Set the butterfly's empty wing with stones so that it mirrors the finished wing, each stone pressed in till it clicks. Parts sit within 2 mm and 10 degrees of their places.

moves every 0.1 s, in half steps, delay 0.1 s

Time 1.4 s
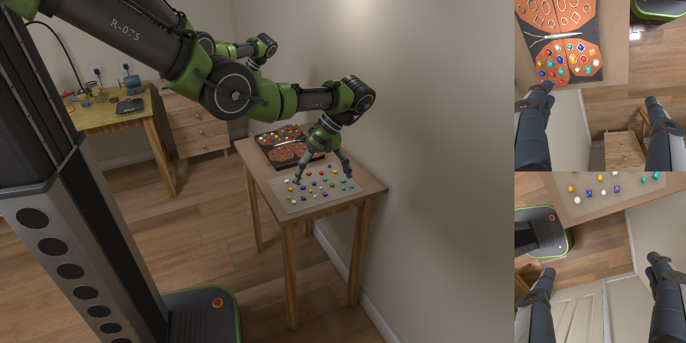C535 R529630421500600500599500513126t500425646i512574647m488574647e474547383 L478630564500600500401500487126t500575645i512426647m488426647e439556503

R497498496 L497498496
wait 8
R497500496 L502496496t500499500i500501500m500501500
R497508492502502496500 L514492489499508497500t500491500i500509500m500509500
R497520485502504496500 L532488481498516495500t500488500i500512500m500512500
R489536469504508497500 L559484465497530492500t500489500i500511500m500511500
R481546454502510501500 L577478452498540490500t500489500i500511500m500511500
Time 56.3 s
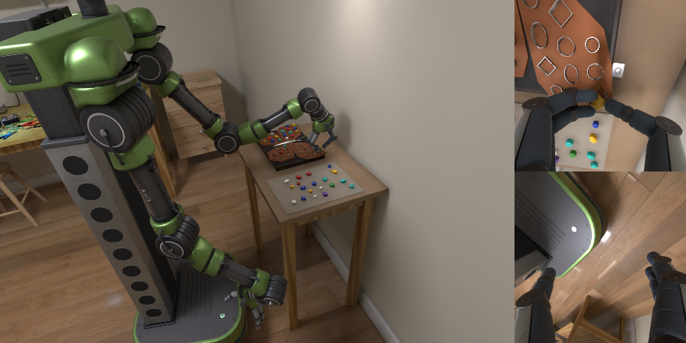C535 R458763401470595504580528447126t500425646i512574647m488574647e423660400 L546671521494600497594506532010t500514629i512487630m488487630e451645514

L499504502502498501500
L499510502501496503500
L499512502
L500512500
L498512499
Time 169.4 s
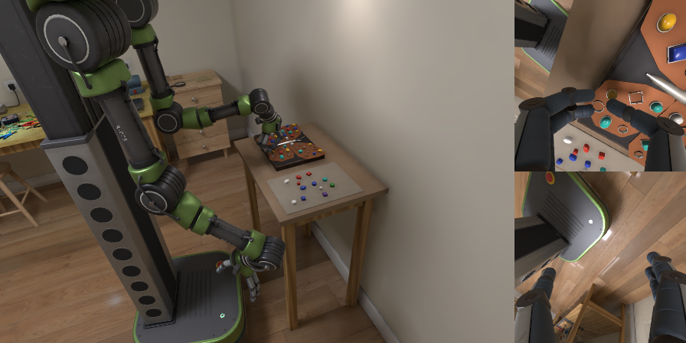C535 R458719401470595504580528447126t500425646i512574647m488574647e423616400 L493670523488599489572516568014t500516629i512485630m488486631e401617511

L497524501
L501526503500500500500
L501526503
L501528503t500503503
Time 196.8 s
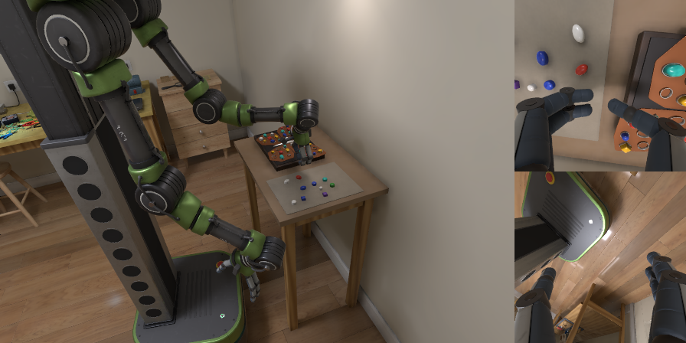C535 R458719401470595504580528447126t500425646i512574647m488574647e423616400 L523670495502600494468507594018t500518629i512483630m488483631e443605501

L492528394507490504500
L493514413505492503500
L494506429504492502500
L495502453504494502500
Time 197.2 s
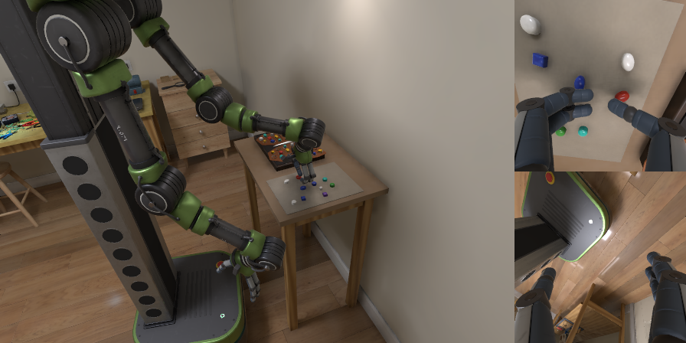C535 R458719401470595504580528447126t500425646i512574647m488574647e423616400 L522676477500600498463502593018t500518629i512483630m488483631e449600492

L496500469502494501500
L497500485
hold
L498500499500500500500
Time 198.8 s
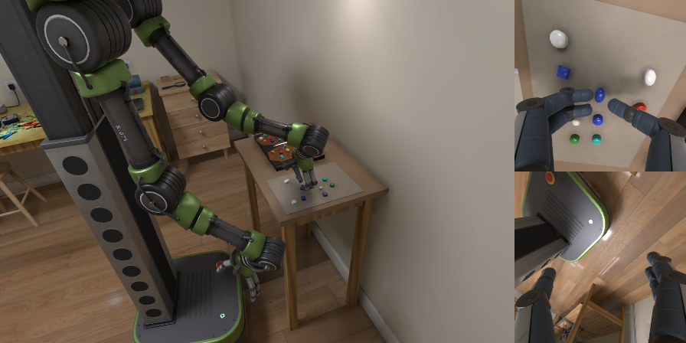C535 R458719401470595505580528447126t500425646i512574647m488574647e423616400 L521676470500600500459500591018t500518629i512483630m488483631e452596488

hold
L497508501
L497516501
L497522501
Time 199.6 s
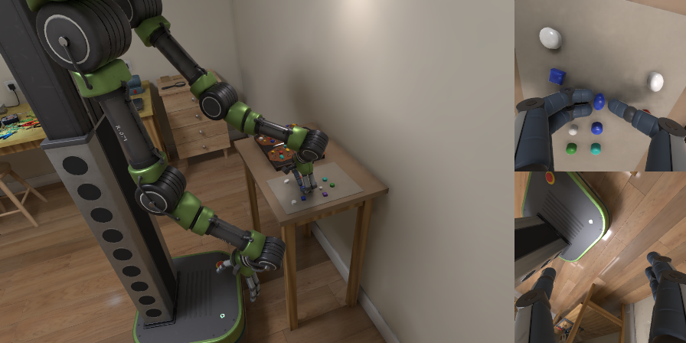C535 R458719401470595505580528447126t500425646i512574647m488574647e423616400 L521681470500600500459499591018t500518629i512483630m488483631e454595487

hold
L499504502498502499500
Lt500497501i500504500m500505499
Lt500496501
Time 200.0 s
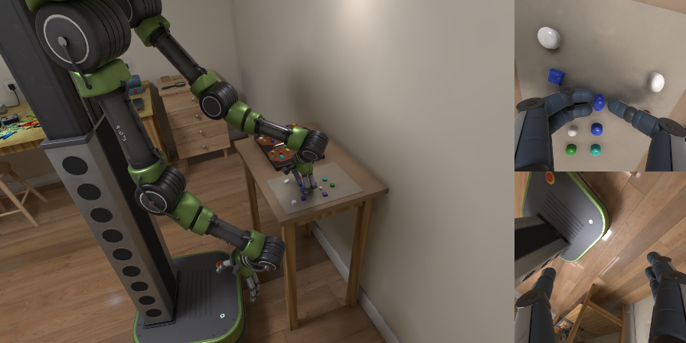C535 R458719401470595505580528447126t500425646i512574647m488574647e423616400 L521681470500600500460500592017t500518629i512484630m488484631e454595487

Lt500496501i500505500m500505500
L498504499t500496501i500504500m500504500
Lt500499500i500501500m500501500
Li500501499m500501499
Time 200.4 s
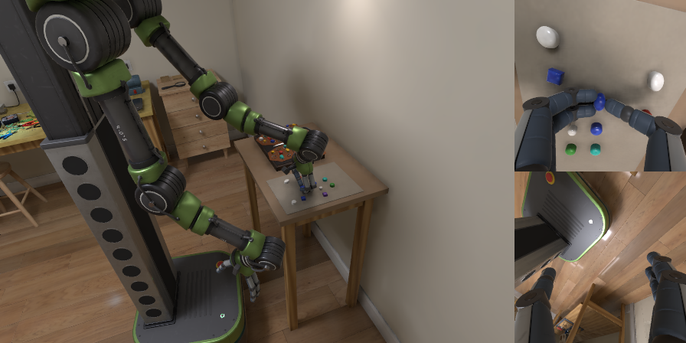C535 R458719401470595505580528447126t500425646i512574647m488574647e423616400 L521681471500600500460500592010t500515628i512488630m488488630e454595487

Lt500499499
Lt500498499i500502499m500502499
Lt500498500i500501500
hold
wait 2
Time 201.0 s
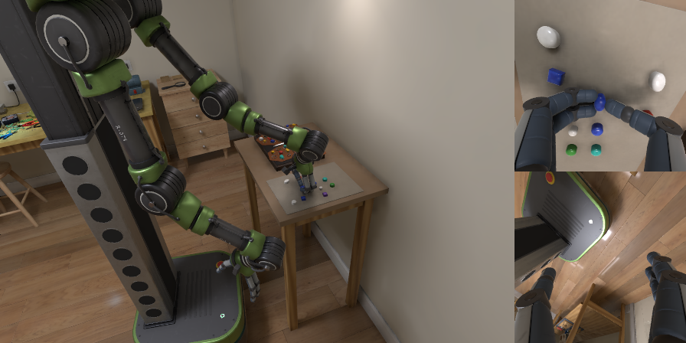C535 R458719401470595505580528447126t500425646i512574647m488574647e423616400 L521681470500600500460500592009t500514628i512488630m488488630e454595487

L497500501
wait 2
L497494501
L497488501
L497482501
L496476503
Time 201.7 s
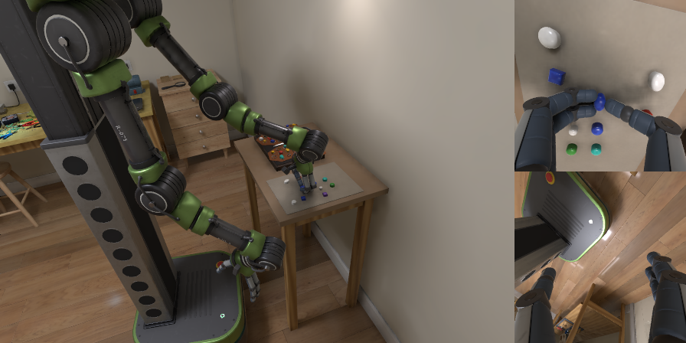C535 R458719401470595505580528447126t500425646i512574647m488574647e423616400 L521681470500600500460500592009t500514629i512488630m488488630e454596487

L497472510500508500500
L496472521500518500500
L498480535498532499500
L498488546498540499500
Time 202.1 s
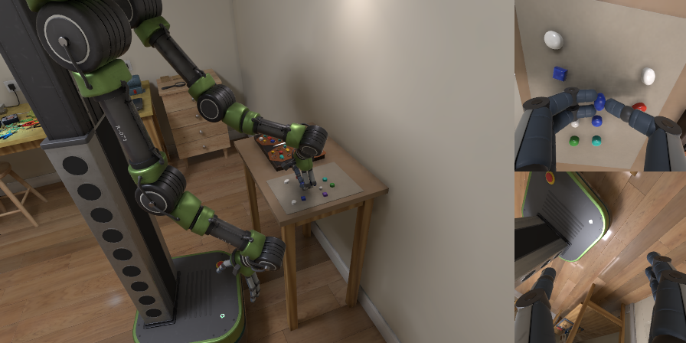C535 R458719401470595505580528447126t500425646i512574647m488574647e423616400 L521677471500600500464500593009t500514629i512488630m488488630e451598489

L498496560498546499500
L497496566498548499500
L497488571498548499500
L497478571498548499500
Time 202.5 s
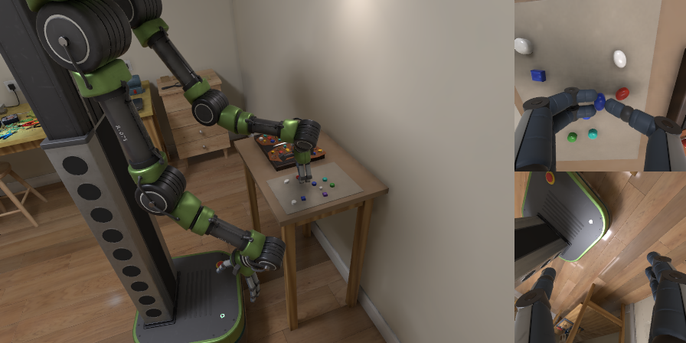C535 R458719401470595505580528447126t500425646i512574647m488574647e423616400 L521675481500600498491502600009t500514629i512488630m488488630e442605496

L497470571498548499500
L497466571498548499500
L497470571500548500500
L497478571500548500500
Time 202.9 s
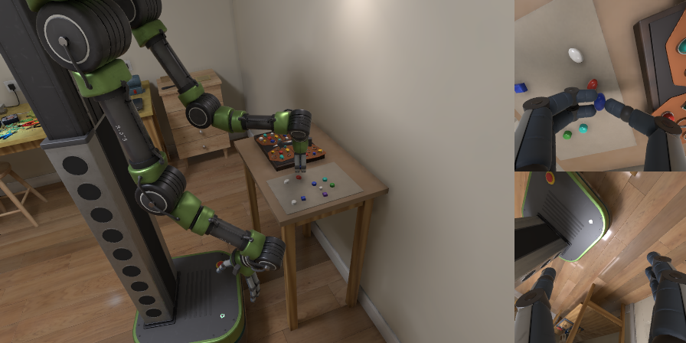C535 R458719401470595505580528447126t500425646i512574647m488574647e423616400 L521671492499600497515503599009t500514629i512488630m488488630e436609500

L497488571500548500500
L497494571498546499500
L498498569498546499500
L498498569498548499500
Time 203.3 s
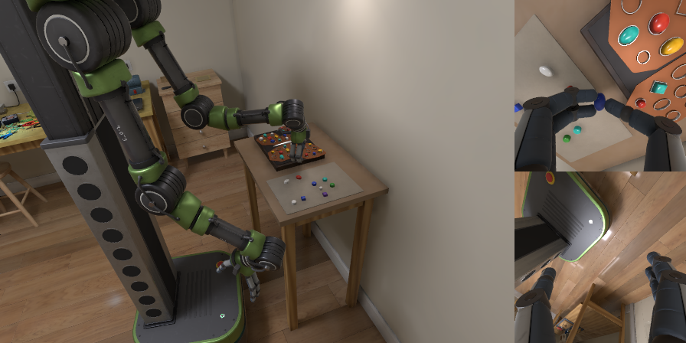C535 R458719401470595505580528447126t500425646i512574647m488574647e423616400 L521668505498600496544504590009t500514629i512488630m488488630e428612507

L498500569500548500500
L500498570500548500500
L497502571499548502500
L498504569497548501500
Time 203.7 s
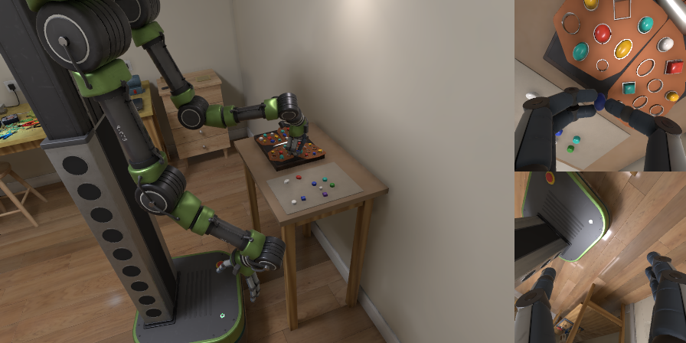C535 R458719401470595505580528447126t500425646i512574647m488574647e423616400 L521669515497600496565505576009t500514629i512488630m488488630e425613509

L498508564497548501500
L498510560500546500500
L498508551500544500500
L498506539500540500500
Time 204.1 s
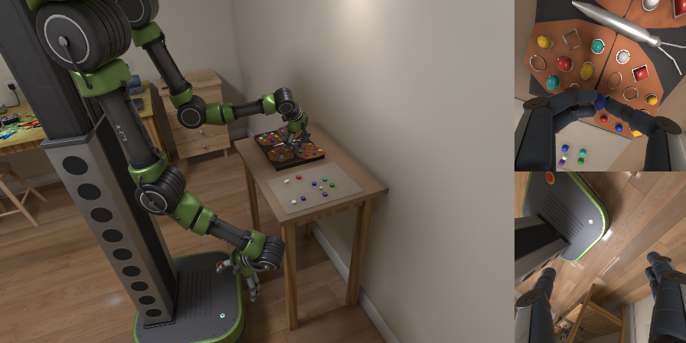C535 R458719401470595504580528447126t500425646i512574647m488574647e423616400 L521670527495600497585506553009t500514629i512488630m488488630e423614513

L498502526500532500500
L498502517500524500500
L497500510500514500500
hold
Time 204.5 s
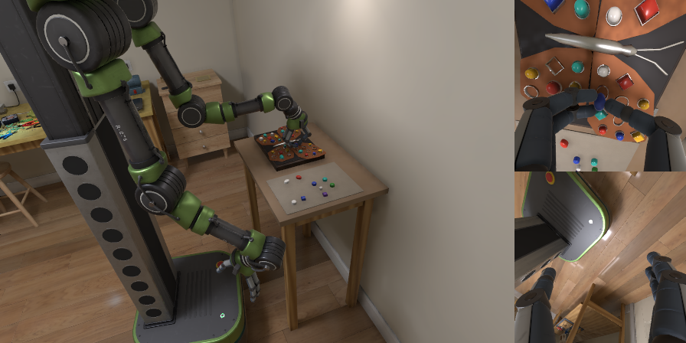C535 R458719401470595504580528447126t500425646i512574647m488574647e423616400 L521671531494600497593507537009t500514629i512488630m488488630e422614515

hold
L498500499
hold
hold
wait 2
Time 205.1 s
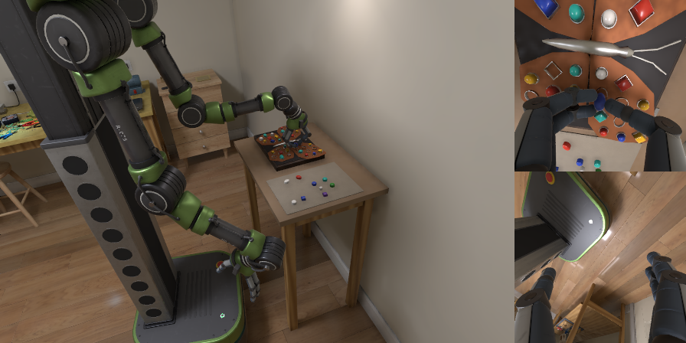C535 R458719401470595504580528447126t500425646i512574647m488574647e423616400 L521671532494600497593507535009t500514629i512488630m488488630e422614515

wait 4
L501504498500502500500
L501510498
L501514498
L500514500
L500512500
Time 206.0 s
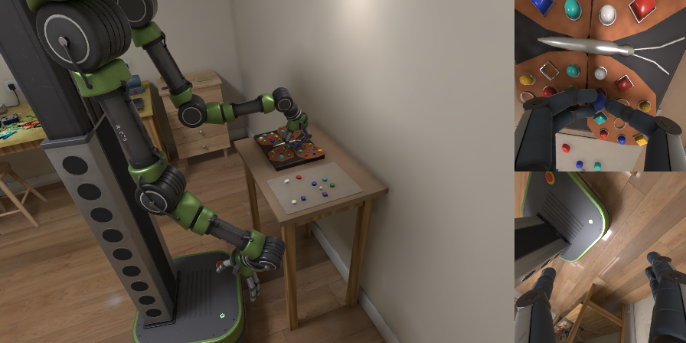C535 R458719401470595504580528447126t500425646i512574647m488574647e423616400 L521673531494600498594507534009t500514629i512488630m488488630e423614515

L498510499
hold
L498502499m500501500
Lt500499500i500501500
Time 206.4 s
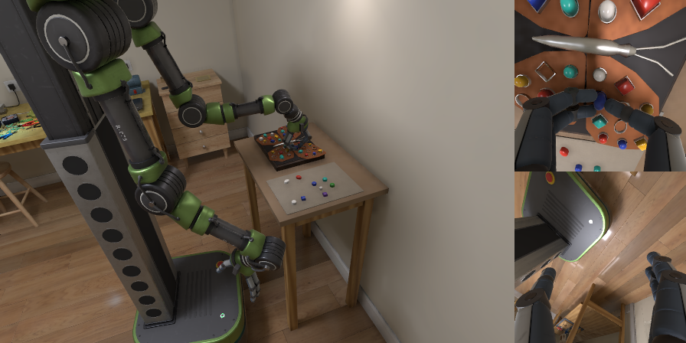C535 R458719401470595504580528447126t500425646i512574647m488574647e423616400 L521674531494600498594507534009t500514629i512488630m488488630e423614515

Lt500501500i500499500m500499500
Lt500503500i500498500m500497500
Lt500504500i500497500m500496500
hold
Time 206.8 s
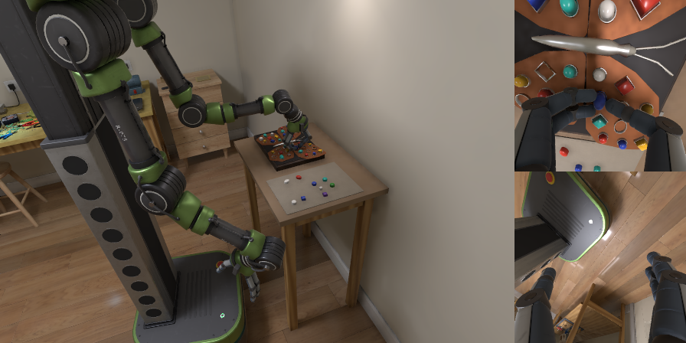C535 R458719401470595504580528447126t500425646i512574647m488574647e423616400 L521674531494600498594507534012t500516629i512487630m488487630e423614515

Lt500502500i500498500
Li500498500
Lt500501501i500499500
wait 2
L497486501498500504500t500502501
L497474501498500508500
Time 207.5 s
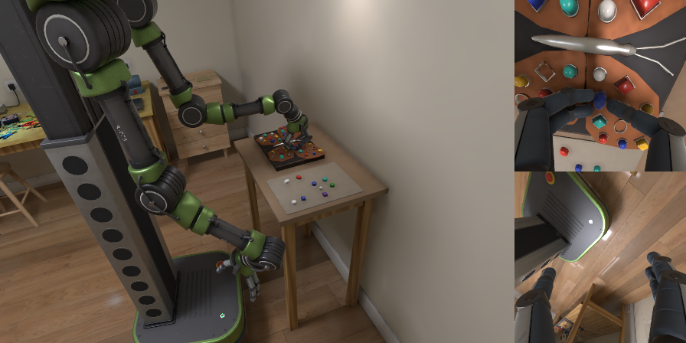C535 R458719401470595504580528447126t500425646i512574647m488574647e423616400 L521674531494600498594507534015t500517628i512484630m488484631e423614515

L488466498496500512500t500501501m500499500
L475470492494500515500i500499500
L469482491495500513500
L473494491496500512500
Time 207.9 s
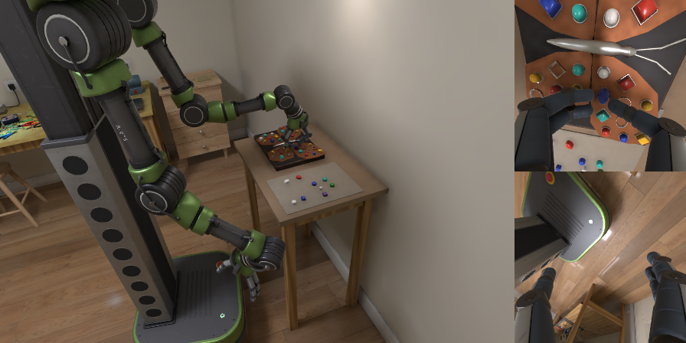C535 R458719401470595504580528447126t500425646i512574647m488574647e423616400 L519670531487599495593514534018t500518630i512484630m488484631e424613515

L482508495
L490516497
L498522499
L502526501
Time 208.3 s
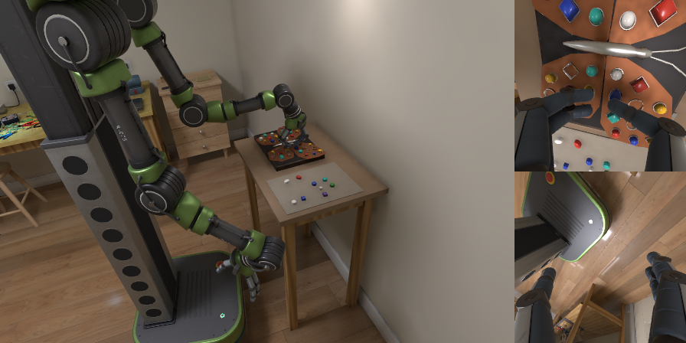C535 R458719401470595504580528447126t500425646i512574647m488574647e423616400 L516671530483598494592518534017t500518629i512483630m488483631e424613515

L502528501
L502530501
L499528502t500506504
Lt500508506
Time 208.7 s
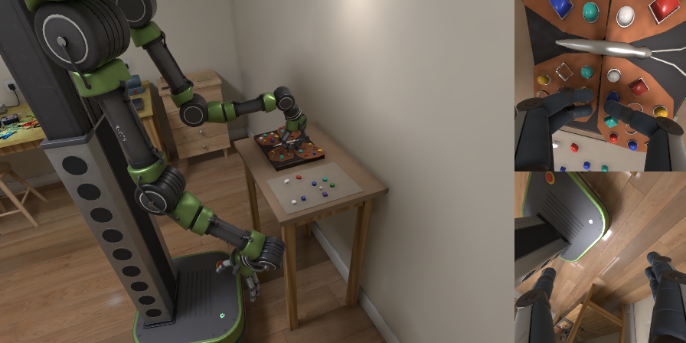C535 R458719401470595505580528447126t500425646i512574647m488574647e423616400 L518673530484599495593517534011t500511624i512483630m488483631e425613515

Lt500511508
L492518498t500513510
L488498496t500515511
L488478496t500516512
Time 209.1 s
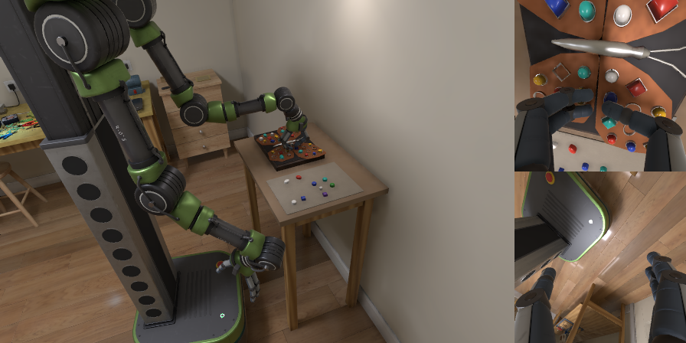C535 R458719401470595505580528447126t500425646i512574647m488574647e423616400 L518673530485599495593516534010t500511623i512483630m488483631e425613515

L497470501t500517511
L512474508t500515508
L520482513
L519490512t500499499
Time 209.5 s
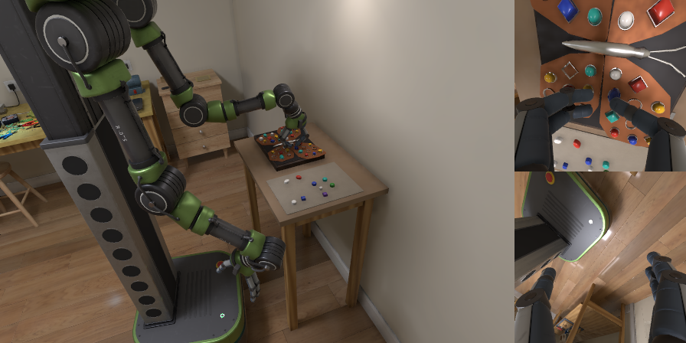C535 R458719401470595504580528447126t500425646i512574647m488574647e423616400 L518669531483598494592518534027t500527635i512483630m488483631e426613515

Lt500491495
L503496504t500490494
hold
L499498502
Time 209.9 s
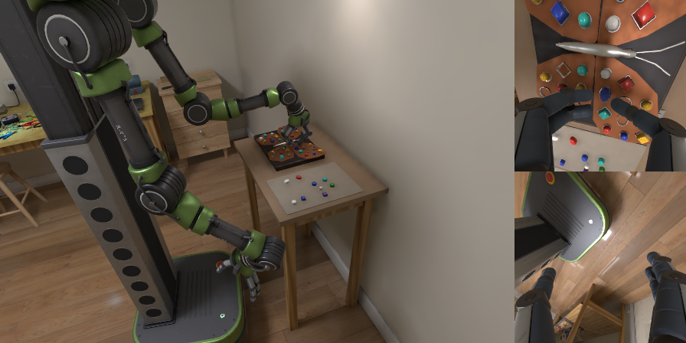C535 R458719401470595504580528447126t500425646i512574647m488574647e423616400 L520668532483598494592518534019t500520631i512483630m488483631e428612516

hold
hold
hold
L505498482499500497500
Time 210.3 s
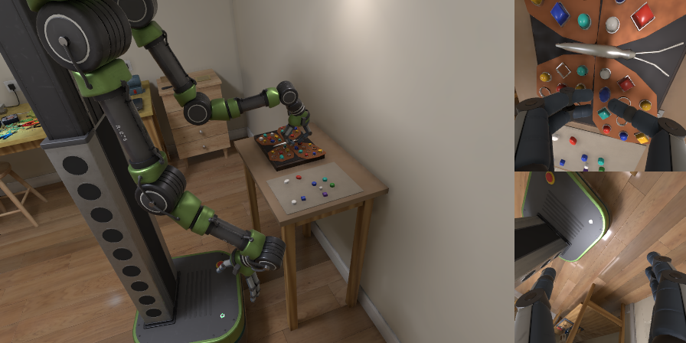C535 R458719401470595504580528447126t500425646i512574647m488574647e423616400 L520668532483598494592518534018t500518630i512483630m488483631e428612516

L515500463500498496500
L528500433502498492500
L540500410505496491500
L548498390505496491500
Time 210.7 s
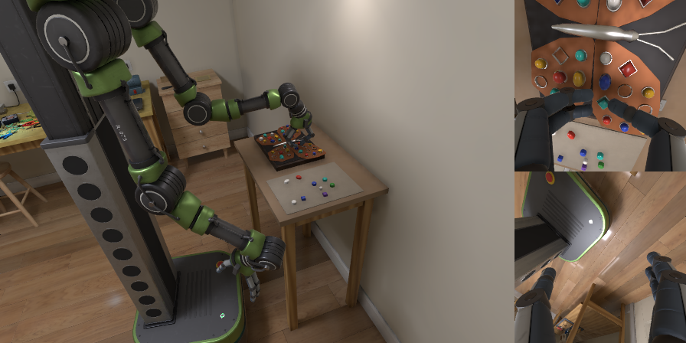C535 R458719401470595504580528447126t500425646i512574647m488574647e423616400 L523669525486599494592515535018t500518630i512483630m488483631e428612515

L554498375503494490500
L557500369504494488500
L558506368504494488500
L554524375504494488500
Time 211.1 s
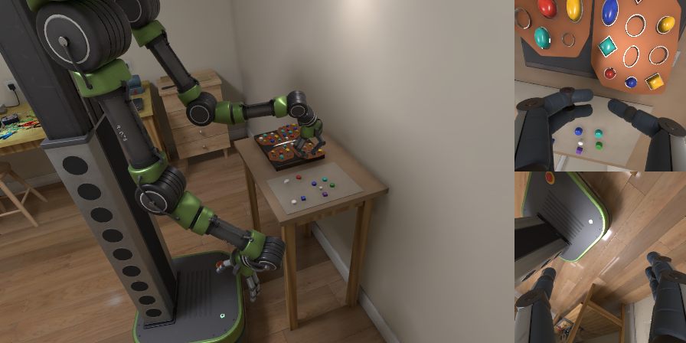C535 R458719401470595504580528447126t500425646i512574647m488574647e423616400 L532669505491600497592509538018t500518630i512483630m488483631e434610509

L549540384503494490500
L539542403503496490500
L531532424503496490500
L520518448502496492500
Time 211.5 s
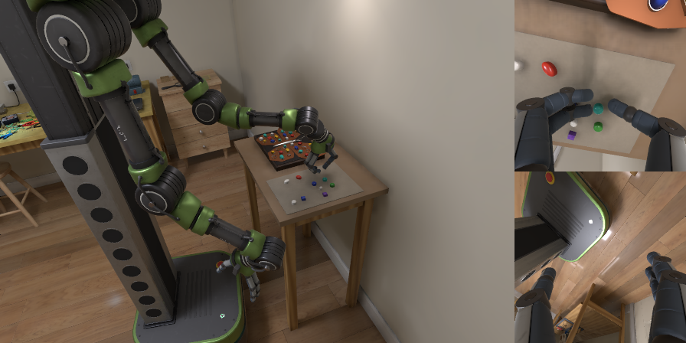C535 R458719401470595504580528447126t500425646i512574647m488574647e423616400 L541675485497600499591503541018t500518630i512483630m488483631e444605500

L512508468
L507500483500498496500
L503500495
hold
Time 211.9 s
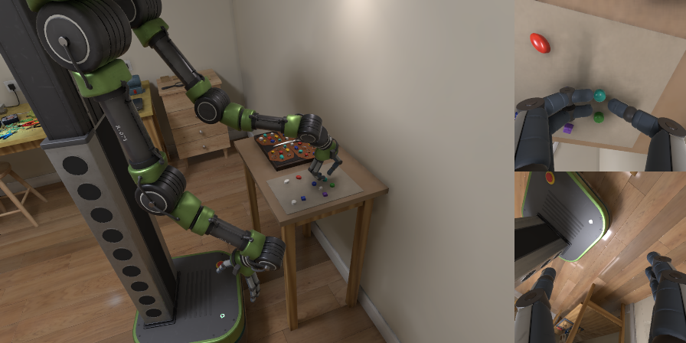C535 R458719401470595505580528447126t500425646i512574647m488574647e423616400 L543676480500600500590500543018t500518630i512483630m488483631e446603497

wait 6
L496498503
hold
hold
hold
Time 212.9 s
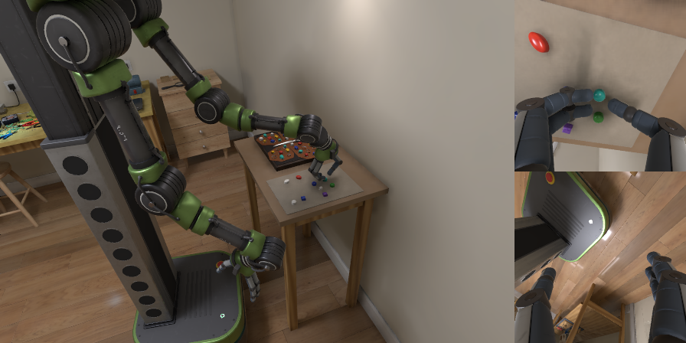C535 R458719401470595505580528447126t500425646i512574647m488574647e423616400 L543676481500600500590500543018t500518630i512483630m488483631e446603497

L497506501
L497516501502500501500
L497522501
L499524502
L499520502
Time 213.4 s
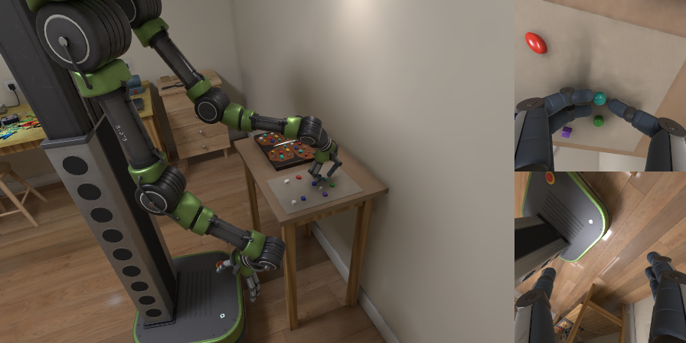C535 R458719401470595505580528447126t500425646i512574647m488574647e423616400 L543679481500600500590500543018t500518630i512483630m488483631e446603497

L499514502
hold
hold
hold
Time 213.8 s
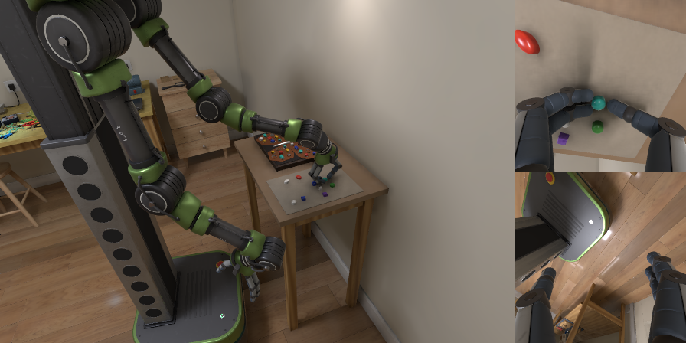C535 R458719401470595505580528447126t500425646i512574647m488574647e423616400 L543681481500600501590500543017t500517629i512483630m488483631e448602497

Lt500497501i500504500m500504500
L496504500t500496501i500505500m500505500
Li500505500m500505500
Lt500500501i500501500m500501500
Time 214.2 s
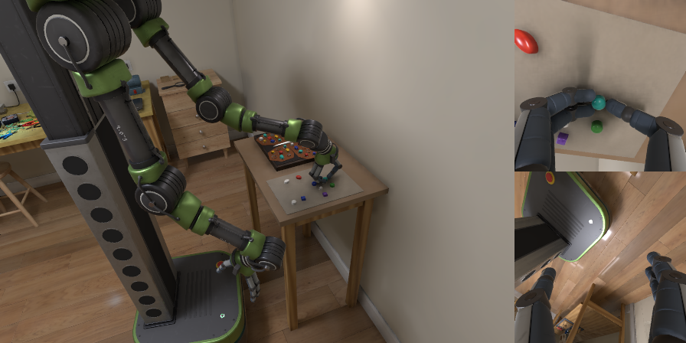C535 R458719401470595505580528447126t500425646i512574647m488574647e423616400 L544681481500600501590499543011t500515629i512487631m488487631e448602497

Lt500499499i500501499m500501499
hold
Lt500497499m500502499
L496504500t500498500i500501500
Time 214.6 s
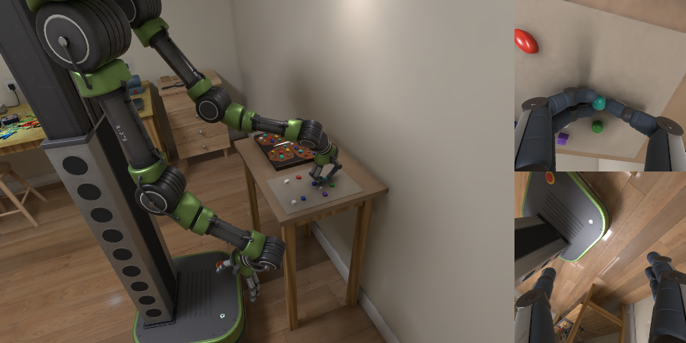C535 R458719401470595505580528447126t500425646i512574647m488574647e423616400 L544681481500600501590499543010t500515628i512487630m488487630e448602497

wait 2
L496502500
L496500500
hold
L496498500
L496494500
L496488500
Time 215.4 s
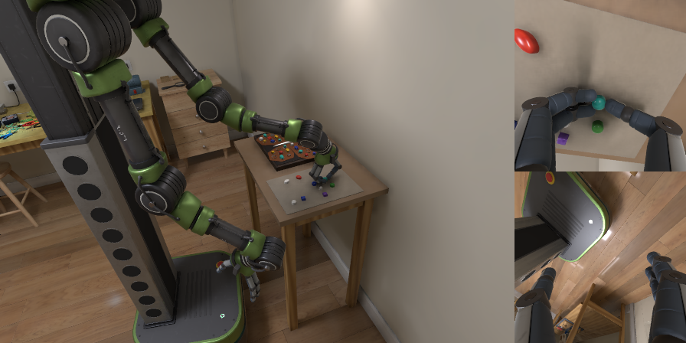C535 R458719401470595505580528447126t500425646i512574647m488574647e423616400 L543681481500600501590500543010t500514629i512487631m488487631e447602497

L497480501
L498476504498498499500
L494472520499490502500
L489468539498480504500
